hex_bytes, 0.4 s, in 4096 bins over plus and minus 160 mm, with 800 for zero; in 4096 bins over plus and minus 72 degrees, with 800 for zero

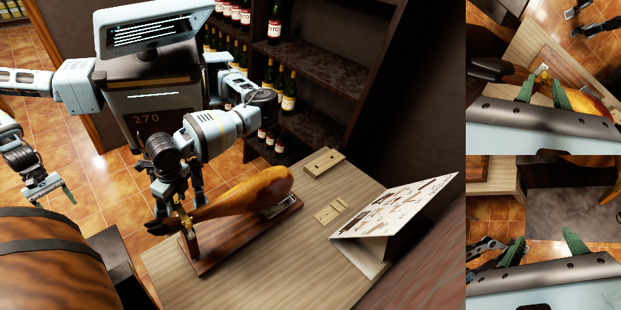R -594 767 503, 39 85 -35, -66 -1 -75, 75. L -161 632 443, 1 100 0, 48 -1 88, 34. Base. Camera 942, 1 70 71, 100 -1 0

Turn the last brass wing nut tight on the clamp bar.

80080080080080080051C7FF80D80C8008007BC9A2800800800
